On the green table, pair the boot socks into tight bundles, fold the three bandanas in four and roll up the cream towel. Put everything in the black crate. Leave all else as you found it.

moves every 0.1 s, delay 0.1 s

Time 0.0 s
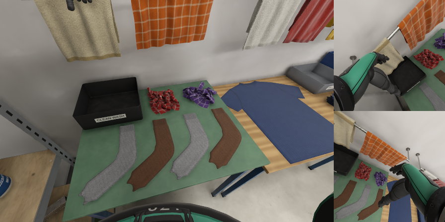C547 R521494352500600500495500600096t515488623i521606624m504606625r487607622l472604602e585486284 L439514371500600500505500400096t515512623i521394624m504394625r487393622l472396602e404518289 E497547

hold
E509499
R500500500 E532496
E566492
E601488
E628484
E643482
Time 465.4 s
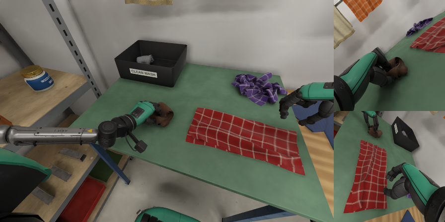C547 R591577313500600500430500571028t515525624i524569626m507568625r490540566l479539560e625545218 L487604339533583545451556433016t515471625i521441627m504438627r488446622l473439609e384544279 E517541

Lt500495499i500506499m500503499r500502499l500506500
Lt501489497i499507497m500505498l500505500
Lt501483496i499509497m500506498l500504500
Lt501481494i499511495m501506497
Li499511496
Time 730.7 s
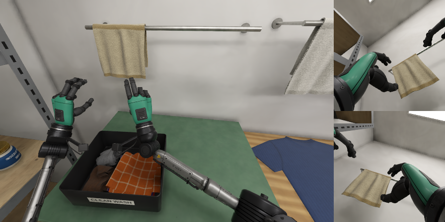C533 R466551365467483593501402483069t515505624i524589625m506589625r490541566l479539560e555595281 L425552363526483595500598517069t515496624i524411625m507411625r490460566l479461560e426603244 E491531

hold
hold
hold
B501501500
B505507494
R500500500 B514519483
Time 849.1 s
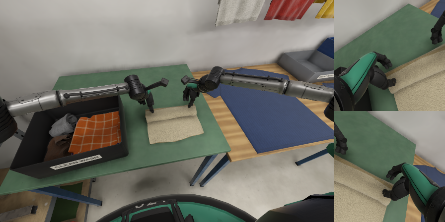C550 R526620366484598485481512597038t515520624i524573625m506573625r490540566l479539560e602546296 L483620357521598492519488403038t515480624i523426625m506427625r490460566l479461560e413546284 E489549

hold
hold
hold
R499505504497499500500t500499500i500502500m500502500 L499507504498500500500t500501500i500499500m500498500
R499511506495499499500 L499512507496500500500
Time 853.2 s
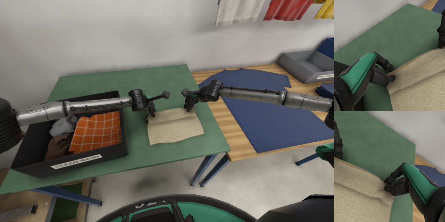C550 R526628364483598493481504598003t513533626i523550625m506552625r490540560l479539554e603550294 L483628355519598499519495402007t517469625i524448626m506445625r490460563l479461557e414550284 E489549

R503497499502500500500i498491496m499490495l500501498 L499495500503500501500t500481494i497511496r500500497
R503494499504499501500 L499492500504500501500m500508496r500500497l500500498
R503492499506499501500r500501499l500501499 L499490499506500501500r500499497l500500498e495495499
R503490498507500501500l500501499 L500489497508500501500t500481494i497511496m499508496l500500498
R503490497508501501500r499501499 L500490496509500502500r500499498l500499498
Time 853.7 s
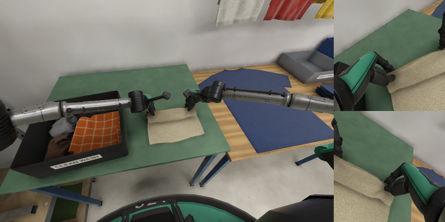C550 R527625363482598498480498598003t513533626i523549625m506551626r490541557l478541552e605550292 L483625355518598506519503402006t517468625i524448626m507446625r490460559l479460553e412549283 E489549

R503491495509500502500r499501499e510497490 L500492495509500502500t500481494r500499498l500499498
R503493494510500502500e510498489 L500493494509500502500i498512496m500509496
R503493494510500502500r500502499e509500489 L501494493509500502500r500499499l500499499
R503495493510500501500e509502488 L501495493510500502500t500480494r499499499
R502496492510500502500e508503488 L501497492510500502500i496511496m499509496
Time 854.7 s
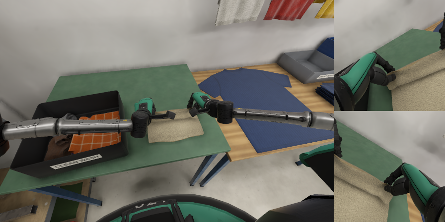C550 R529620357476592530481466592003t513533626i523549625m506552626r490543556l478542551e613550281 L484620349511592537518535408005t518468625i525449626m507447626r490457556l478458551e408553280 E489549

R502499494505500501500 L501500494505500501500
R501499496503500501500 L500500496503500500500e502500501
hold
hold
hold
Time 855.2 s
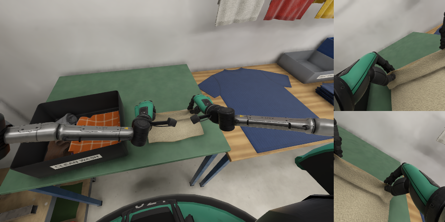C550 R529620355474590535482460590003t513533626i523549625m506552626r490543556l478542551e614551279 L485620346511590543518541410005t518467625i524447626m506447626r490457556l478458551e408554279 E489549

R501500500502500500500 L500499500502500501500
R500499500504500501500 L500499500503500501500
R500499499506500501500 L500499499505500501500
R500499499507500501500 L500499499506500502500
R500499499508500501500 L501500498508500502500
R500499500509500502500 L501500498509500502500
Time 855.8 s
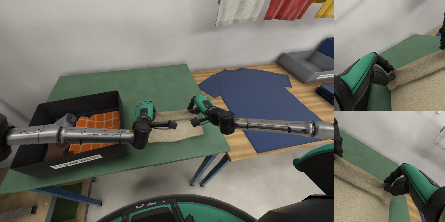C550 R529620355473587541482453587003t513533626i523549625m506552626r490543556l478542551e615552278 L485619347509587548517547413005t518467625i524447627m506447626r490457556l478458551e409555279 E489549

R500500499509500502500 L500500498509500502500
R500500498509500502500 L500500499509500502500
R500501498509500501500 L500501498509499502500
R500501498509500501500 L501501497509500502500
R501501497509500502500 L501501497509500502500e506505501
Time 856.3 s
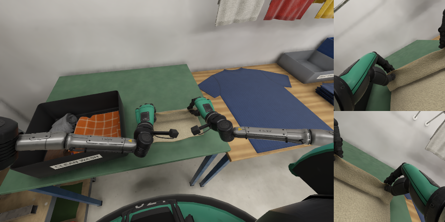C550 R529619355471579554484440579002t513533626i523549625m506552626r490543556l478542551e614556276 L485619346506579561515560421004t518466624i524447627m506447626r490457556l478458551e411559278 E489549

R501502495508500502500 L500502496508500501500
R501503492505500501500 L501502493506500501500
R501502491 L502502490
R502502489501500500500 L502502489
R502503489 L502502489
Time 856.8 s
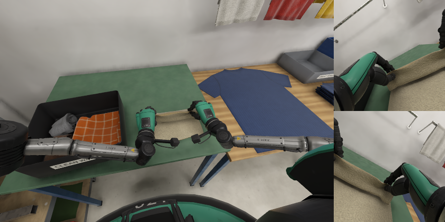C550 R529620352469572562486432572002t513533626i523549625m506552626r490543556l478542551e614558275 L486620344504572570513569428004t518466624i524446627m506446626r490457556l478458551e413562278 E489549

R502503489 L502503489
R502503490499500500500 L502504489499500499500
R502504490 L502504490e501501500
R502504490499500500500 L502504490499500500500
R502504490 L502504490
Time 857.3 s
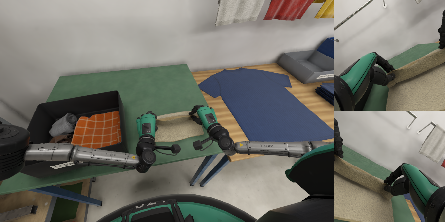C550 R530622347469572562486432572002t513533626i523549625m506552626r490543556l478542551e615558273 L487621338505572569514568428004t518466624i524446627m506446626r490457556l478458551e413564277 E489549

R502504490 L502504490
R502505491 L502504491
R502504492 L502504492
R501503494 L501503494
R501502496 L500502496
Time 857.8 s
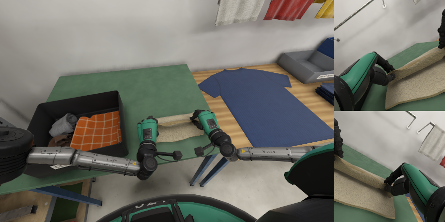C550 R531624342469573562486432572002t513533626i523549625m506552626r490543556l478542551e616558271 L488624334505573568514567427004t518466624i524446627m506446626r490457556l478458551e413565276 E489549

R500502498 L500501498
R500501499
hold
hold
R500500500499500500500t504521493i499495498m500493496r500500501l500500501 L499501499499500499500t499484495i497512496m500507496
R501500499t503507497i500507501m500505499r500500503l501498502 L499502498t498497498i500498499m500496498r500502503l500501501
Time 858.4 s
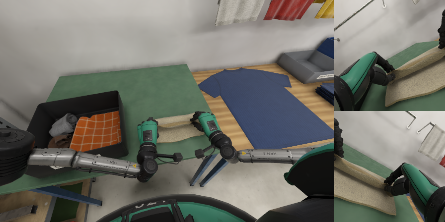C550 R531624341469573561486433572002t513533626i523549625m506552626r490543556l478542551e616558271 L488624333505573569514567427005t518466624i524446627m506446626r490457556l478458551e414566276 E489549

R501501498499500499500t502491499i501519502m500519500r500499506l500499504 L499502498t497511500i500484500m500483500r500501505l500501504
R501502498498500499500t502485499i500524500m500522500r500498506l500498505 L500502498498500500500t497515500i499479499m500480500r500502506l501502505
R500501498493500498500t502483499i499522497m500520499l500499504 L500501498493499499500t497516500i499480498m500482500
R500499499487500498500t500491500i500512498m500509500l500500502 L501500498487500497500t499509500i499490498m500492499r500500502e493491501
R500498498484500497500i500504500m500502500r500500502l501500502 L501499498484500497500t500503500i500498499r500500502l500500502
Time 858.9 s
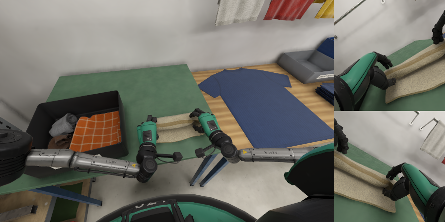C550 R531625340471577556485438577041t515519624i523574625m507575625r490541563l478539557e616557271 L488625331506577563516562423041t515481624i524425625m507424626r490459562l479460556e413566276 E489549

R500498498484500497500r500500502l501499502 L500498498484500497500m500501500r500500502
R500498498486500497500t500501500i500499500r500500502l501499502 L500498498486500497500t500499500i500501501r500500502l500500502
R500498498488500498500 L500498498488500497500r500500502l500500502
R501499497490500498500r500499501 L501499498490500498500
R501500497491500498500r500499501 L501499497491500498500l501500501e497493502
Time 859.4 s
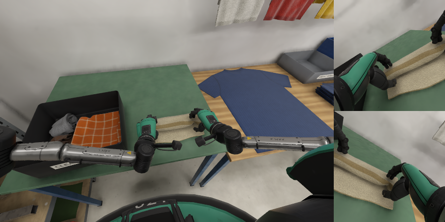C550 R532625338474590535482460590042t515518624i524575625m507576625r490541565l479539559e618551271 L488626330510590542518540410043t515482624i524424626m507425625r490459565l478460559e408562276 E489549

R500499497493500498500 L500499497493500499500
R500499497494500499500 L500499497494500499500
hold
L500500499498500500500
L500500500
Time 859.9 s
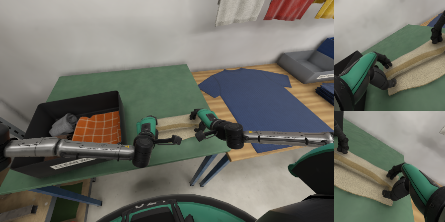C550 R532625337476594526481469593042t515518624i524575625m507576625r490540566l479538559e619549272 L488625328512593533519531407042t515482624i524425626m507425625r490459566l479460559e407559276 E489549

hold
hold
hold
R500497501497500499500 L500497501498500499500
R500494502494500499500 L500493502495501498500
R499490505490500498500 L499490505491501498500
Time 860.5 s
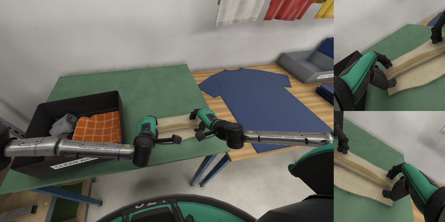C550 R532625337477594525481470594042t515518624i524575625m507576625r490540566l479538559e619549272 L488625328512594532519529406042t515482624i524425626m507425625r490459566l479460559e407559276 E489549

R499488508488500498500 L498489508488500498500
R497487514487500497500 L497488513487500497500
R497489518486500497500 L496489517487500497500e498482506
R496491521486500497500e489498521 L496491521486500497500
R495494521486500498500 L496494521485500497500
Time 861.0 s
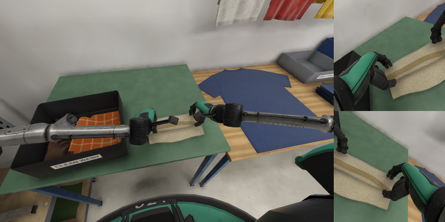C550 R532620342481598506480491598042t515518624i524575625m507576625r490540566l479538559e617547277 L487620333516598513519510402042t515482624i524425626m507425625r490459566l479460559e405553277 E489549

R496497520486500498500 L496496520486500497500
R496498516487500498500 L497498517488500498500
R497499512491500498500 L498498513491500498500
R498499508494500498500 L498499508494500499500
R500499504497501499500 L498499504497500499500
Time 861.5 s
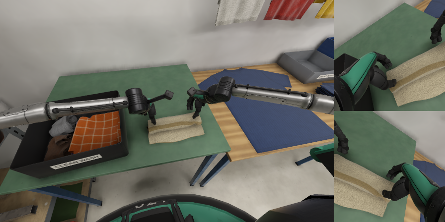C550 R530619349485597484480513597042t515518624i524575625m507576625r490540566l479538559e611547286 L486619341521597491519487403042t515482624i524425626m507425625r490459566l479460559e407548280 E489549

R500499501
R500500500500500500500 L500500500
hold
hold
hold
R500506503497501500500t500499500i500501500m500501500 L500506503497500500500t500501500i500499500m500499500
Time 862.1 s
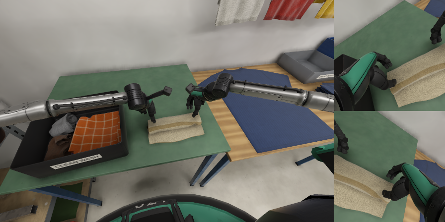C550 R529619351486597481480516597042t515518624i524575625m507576625r490540566l479538559e610547288 L486618342522597489519485403042t515482624i524425626m507425625r490459566l479460559e407548281 E489549

R499512505495501500500 L499512505495500500500
R499517505 L499517505
R499518502 L499517502
R500516500 L500516500
R500513499 L500513499500500500500
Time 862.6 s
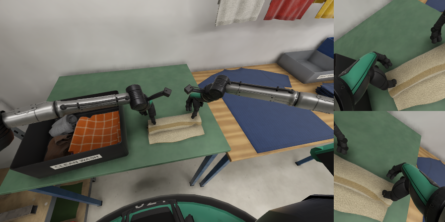C550 R529625352485596477481521596044t515518624i524576625m507576626r490540566l479538559e607550289 L485624343521596484519480404044t515483624i524424626m507424625r490459566l479460559e410550281 E489549

R500509500 L500510500e503501501
R500507500 L500507500
R500504500 L500504500
hold
hold
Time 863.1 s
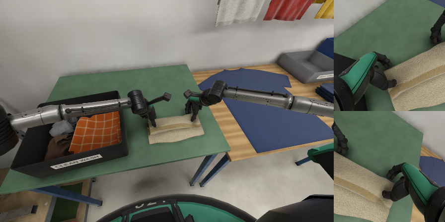C550 R529629352485596477481520596045t515516624i524576625m507576626r490540566l479538559e606552290 L485629343522596484519480404045t515483624i524424626m507424625r490459566l479460559e411552282 E489549

L500500500
hold
R500500500500500499500t500506500i500495500m500495500 L500501500499500500500t500495500i500506500m500505500
R500501499499500499500 L500501499
R500501499498499499500i500495500m500495500 L500501499498500499500t500495500i500506500m500505500
R500501498497499499500t500505500i500495500m500494500 L500501498498500499500t500495500i500506500m500505500
R500500498t500505500i500495500 L501500498i500506500m500505500
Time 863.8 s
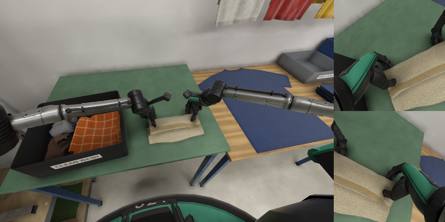C550 R529629352486596475481522596037t515520625i524572625m507572625r490540566l479538559e606552290 L486629343522596482519478404036t515480624i524430626m507429625r490459566l479460559e411552282 E489549

R500500497500500500500t500505500i500495500m500494500 L501499497t500495500i500506500m500505500
R501499496502501501500t500506500i500495500m500494500 L501499497501500500500t500495500i500507500m500505500
R501499495503500501500t500506500i500495500m500494500 L501499496502500501500t500495500i500507500m500505500
R501499496503500500500t501507500i500494500m500493500 L501499495503500501500t500494500i500507500m500506500
R501499496503500500500t501508500i500494500m500493499 L501499495504500501500t500494500i500507500m500506500
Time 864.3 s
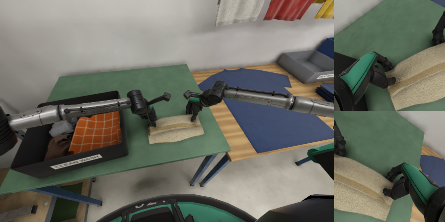C550 R529629350486596476481521596026t514524625i524565626m507565626r490540566l479538559e607551289 L486629342522596482519478404023t515476625i524439626m507436626r490459566l479460559e410552281 E489549

R501499496504500501500t501504499i500493499m499492498 L501499496504500501500t500494500i500507500m500506500
R501499495504500501500i499492499m499491498 L501499496504500501500t500493499i500508499m500506499
R501499496504500501500i499493499 L501499496504500501500t499493499i500509498m500507499
R501499496504500501500i499494499m500493499 L501500496504500501500t499492499m500507499
Ri500494499m500493499 L500500497503500500500t499497499m499507499
